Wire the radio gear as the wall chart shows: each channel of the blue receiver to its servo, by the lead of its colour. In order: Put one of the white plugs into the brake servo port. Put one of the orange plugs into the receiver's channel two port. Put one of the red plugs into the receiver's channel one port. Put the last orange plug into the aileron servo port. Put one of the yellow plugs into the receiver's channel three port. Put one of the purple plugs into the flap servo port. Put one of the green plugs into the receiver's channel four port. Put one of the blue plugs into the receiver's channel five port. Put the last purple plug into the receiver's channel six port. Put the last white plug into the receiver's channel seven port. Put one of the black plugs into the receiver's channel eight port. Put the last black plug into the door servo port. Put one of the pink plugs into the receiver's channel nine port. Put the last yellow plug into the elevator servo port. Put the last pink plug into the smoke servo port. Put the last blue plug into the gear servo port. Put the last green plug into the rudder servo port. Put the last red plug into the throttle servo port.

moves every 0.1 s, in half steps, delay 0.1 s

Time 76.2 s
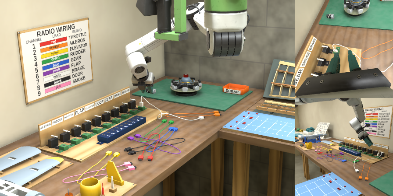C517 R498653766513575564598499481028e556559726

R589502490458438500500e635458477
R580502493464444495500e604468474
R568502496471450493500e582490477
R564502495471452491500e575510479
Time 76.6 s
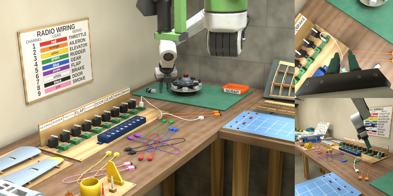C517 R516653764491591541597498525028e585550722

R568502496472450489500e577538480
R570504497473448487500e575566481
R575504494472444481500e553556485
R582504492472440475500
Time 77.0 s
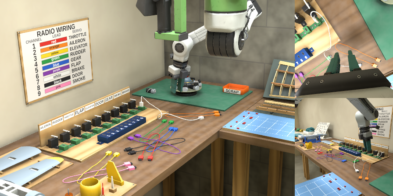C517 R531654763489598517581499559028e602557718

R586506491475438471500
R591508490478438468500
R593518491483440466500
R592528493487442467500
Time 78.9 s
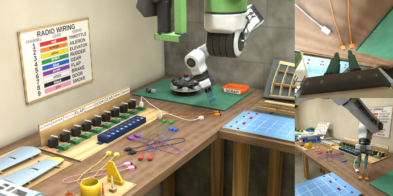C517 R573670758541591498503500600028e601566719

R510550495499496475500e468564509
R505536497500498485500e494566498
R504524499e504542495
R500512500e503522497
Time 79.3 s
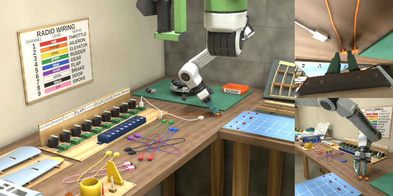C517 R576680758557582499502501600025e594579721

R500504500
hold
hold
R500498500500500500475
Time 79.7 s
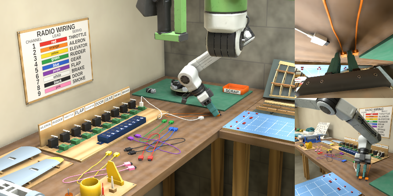C517 R576682758557582499501500600025e594581721

hold
hold
hold
hold
hold
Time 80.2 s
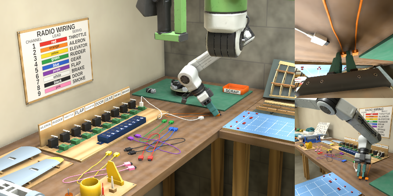C517 R576682758557582499501500600017e594581721

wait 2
R501490498
R499476497
R497456497501496503500
R494438494500492506500
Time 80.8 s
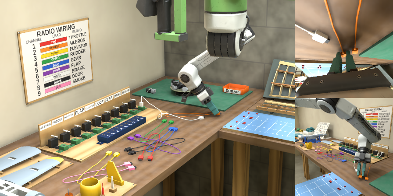C517 R576679757557582499501500600017e596577721

R485414487499486510500
R477398480498482514500
R466396468497476518500
R453404456496474520500
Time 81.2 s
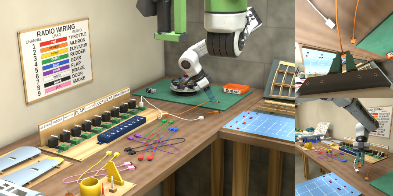C517 R572662755551586505491500600017e602565718

R438420443496474520500e528446477
R425440433494474519500
R413462423492476519500
R403476414492478519500
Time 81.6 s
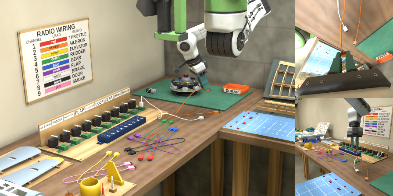C517 R560645743536593511471500596017e608552714

R398482410492480519500
R398484410490480518500
R398484410490480518500
R398484410491478516500
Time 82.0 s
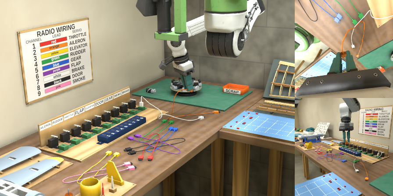C517 R538640724522597510456500590017e601551717

R398484410491478516500e435522528
R399484408488480517500
R400484410488480517500
R400486410487480515500
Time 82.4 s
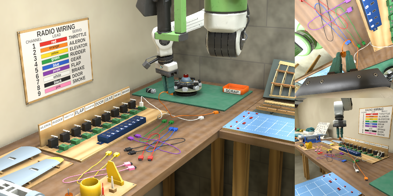C517 R516636704508599506442500582017e587555723

R398488418485480516500
R399494429483480520500
R402506453478482525500
R400520477470482528500
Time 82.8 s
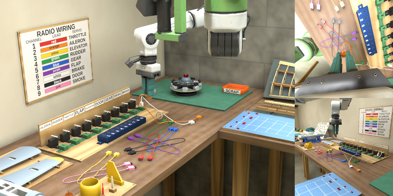C517 R491634685494600493429500570017e566564727

R401534507462484534500
R403546531457486537500
R409556545455488538500
R412562546455490538500
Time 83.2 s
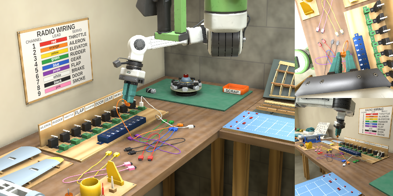C517 R472641686476591468422501562017e566582726

R426568542458494535500
R441572534461496530500
R461566526472498523500
R478556516481500515500
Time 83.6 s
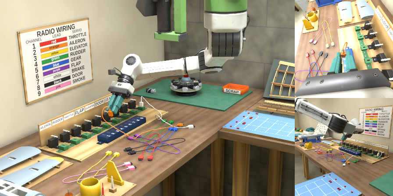C517 R456655694459568439418501557017e562611717

R491540510489500509500
R496526505494500505500
R499512504
hold
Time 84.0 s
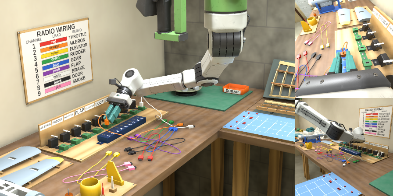C517 R452664696454557432417500556017e558620712

hold
hold
hold
hold
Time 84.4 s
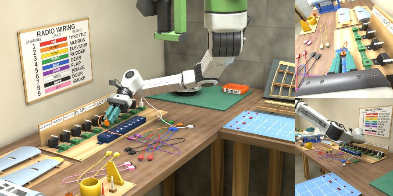C517 R452664697454558432417500556017e558620712

hold
R503510497505500506500
R506522495507500511500
R506526495509500513500
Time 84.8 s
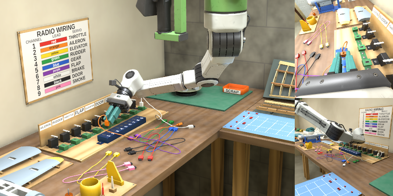C517 R452665696453558433417498556017e558621711

R504522495507500513500
R504514495
R505508497502500501500
R504504499499500497500
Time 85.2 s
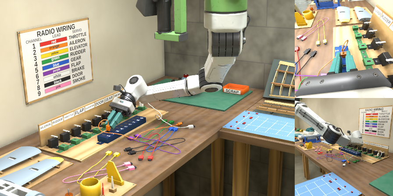C517 R453670695448557436418489556017e562625708

R503504499496500492500
R498506499493500487500
R496506501492500485500
R497510501495500490500
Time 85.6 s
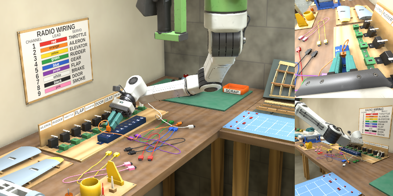C517 R454670695452557433418496556017e559624709

R497514501
R500518500501502498500
R500518500
hold
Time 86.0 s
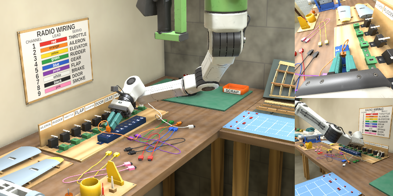C517 R453671696453556432418500557017e558624709

hold
hold
R498504499
R500498500
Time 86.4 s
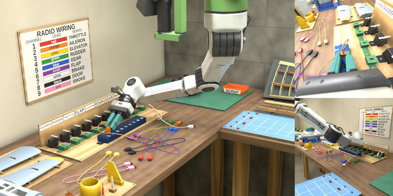C517 R453672696453556432418500557017e558624709

R500498500503500499500
hold
hold
hold
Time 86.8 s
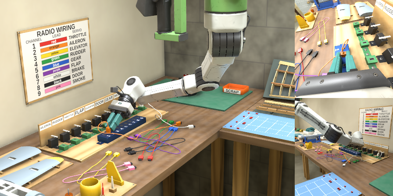C517 R453672696453558433418500557017e558624709

hold
R499496502
hold
hold
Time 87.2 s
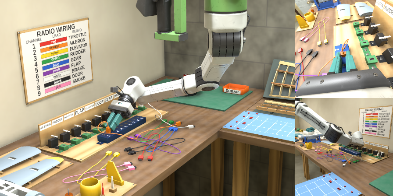C517 R453672696454558433418500557017e558624709

R500500500500500500500
hold
hold
hold
R500500500500500500511
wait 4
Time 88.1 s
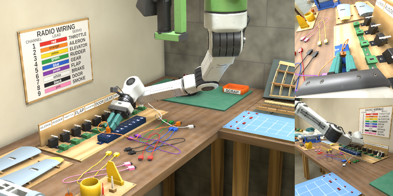C517 R453672696454558433418500557025e558624709

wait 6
R501500498
hold
hold
R502496501
R507488511
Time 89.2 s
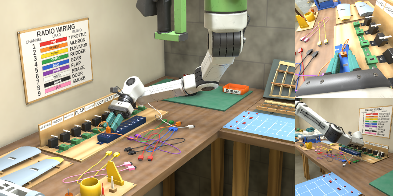C517 R453672695454558433418500557028e558624709

R514476521
R526458531502504501500
R538446533503510499500
R545440524508520494500
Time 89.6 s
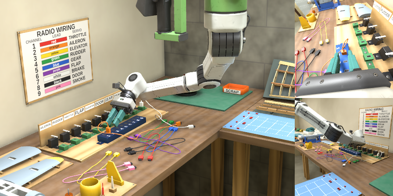C517 R457667699453558434418500558028e561621711

R544442507512532489500
R538456485514544483500
R533472466515550479500e575432521
R529482461514550481500e552418527
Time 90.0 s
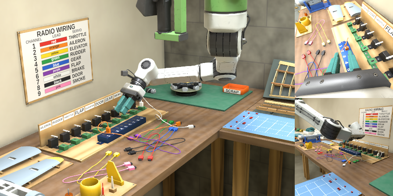C517 R466656701444567451434500575028e579614714

R524490463510546482500
R519496466506542481500e494414532
R519498466507542479500e476422530
R521500467505546478500e467456519
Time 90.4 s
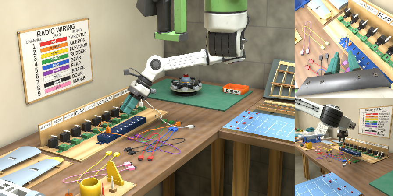C517 R471653693442579478464500593028e585596720

R520500469503548478500e459488510
R521500467502554473500e440500511
R523502461499562468500
R526504458495568467500
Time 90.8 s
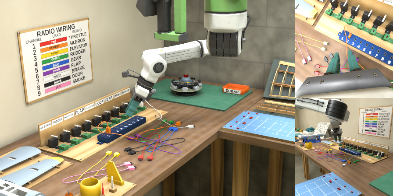C517 R476653686453588499499500600028e577590723

R528502456492570466500
R528502456487570467500
R527504454482570469500
R529506454479570473500
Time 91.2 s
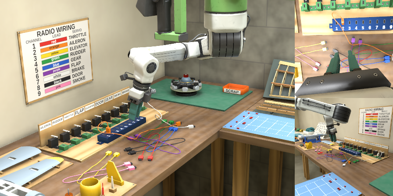C517 R481654677478597511548501588028e558595723

R529506454477570474500
R529510453474568477500e491546481
R528512450470568482500e512530489
R530518451469568486500e537540488
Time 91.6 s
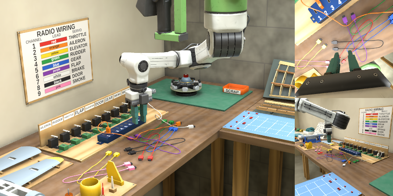C517 R487655667500600499586500552028e551605719

R530526451468566490500
R529534453470560495500
R526536458475552499500
R521534467481538500500
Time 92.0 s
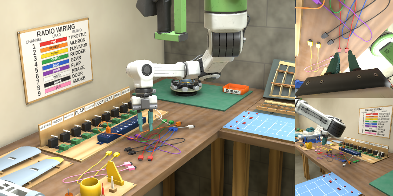C517 R494661656501597476600500505028e562616714

R513528477489522501500
R509516486494512500500
R504506493
hold
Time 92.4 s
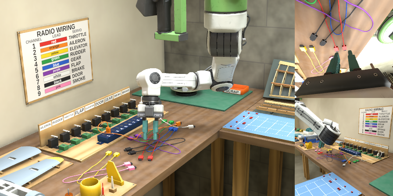C517 R497667650495594466599500484028e573625708

hold
hold
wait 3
R500512492491500503497
R499528483480498504500
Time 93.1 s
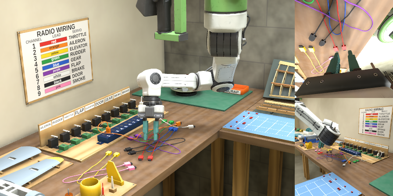C517 R497668650494593464599500484028e574626707

R498544479472498504500
R497554476467498505500
R499550483475500505500
R500538492487500502500e519522472
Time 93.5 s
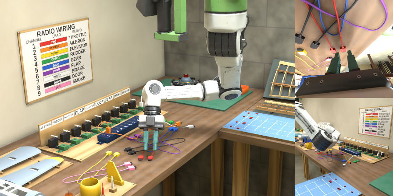C517 R497679645492583445599500485025e581633700

R501524498e507514483
R500512500
R500504500
hold
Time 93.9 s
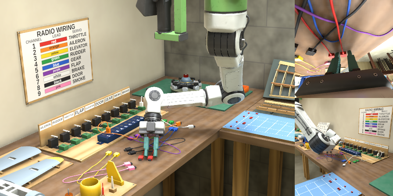C517 R497682645492582443599500485025e582635697

R500500500500500500475
hold
hold
hold
hold
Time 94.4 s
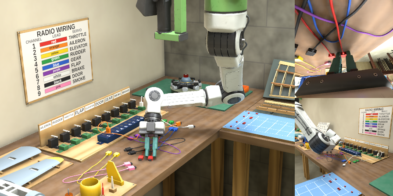C517 R497682645492582443599500485017e582635697

hold
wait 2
R500490500
R500478500
R499458504502502501500
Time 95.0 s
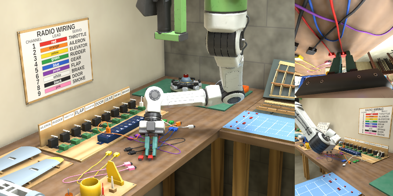C517 R497681645492582443599500485017e582634698

R495438509504504499500
R493416515509506499500
R489400522513508498500e469464541
R484394533520512496500e452452548
